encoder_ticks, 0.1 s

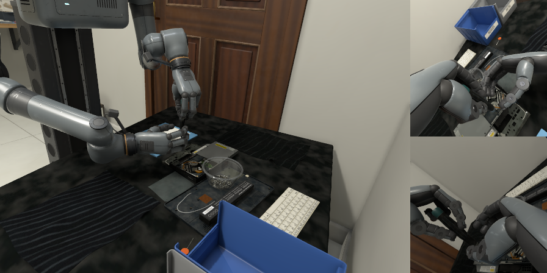R joints -8 15 -27 91 119 -35 -23, 420 57 639, -8 100 0, 100 8 0, 34, tips 17 21 124, 26 72 124, 6 72 125, -15 72 121. L joints -8 17 -38 126 -2 -80 19, 418 81 682, -8 4 -100, -93 34 9, 8, tips 16 -34 123, 25 -59 124, 6 -59 124, -14 -43 56. Torso joints 526. Base. Camera 883 -469 960, -50 74 -44, 81 59 7
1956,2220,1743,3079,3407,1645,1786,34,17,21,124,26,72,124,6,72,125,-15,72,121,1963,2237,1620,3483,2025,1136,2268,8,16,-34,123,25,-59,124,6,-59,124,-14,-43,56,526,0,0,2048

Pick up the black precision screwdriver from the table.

1943,2256,1790,3086,3427,1594,1795,35,16,21,123,26,72,124,6,71,124,-15,72,121,1961,2239,1622,3484,2026,1138,2266,0,22,-71,105,23,-39,115,6,-40,114,-13,-42,57,526,0,0,2048
